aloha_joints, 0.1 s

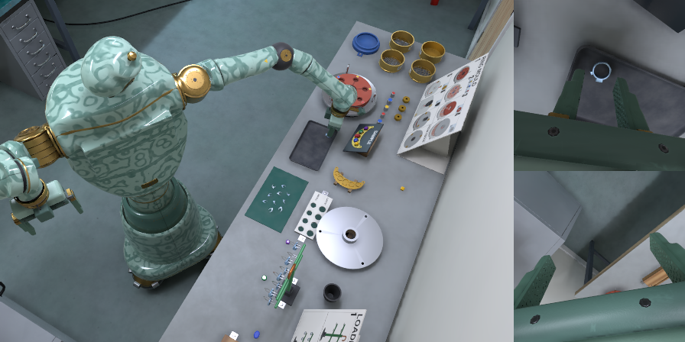R joints 130 59 -80 121 -113 148 -169, 320 -258 449, 0 0 -100, 0 100 0, 110. L joints 66 91 -105 56 139 -69 -161, 212 732 44, -7 -6 -100, 71 -70 -1, 35. Torso joints 346. Base. Camera 969 -59 1454, -45 26 -86, 50 87 1
[1.150, 1.592, -1.840, 0.974, 2.433, -1.211, -2.811, 0.32, 2.263, 1.034, -1.393, 2.105, -1.974, 2.576, -2.954, 1.00, 0.346, 0.000, 0.000, 0.000]

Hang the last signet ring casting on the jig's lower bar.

[1.106, 1.538, -1.874, 0.915, 2.497, -1.160, -2.867, 0.32, 2.264, 1.035, -1.392, 2.107, -1.974, 2.577, -2.955, 1.00, 0.346, 0.000, 0.000, 0.000]
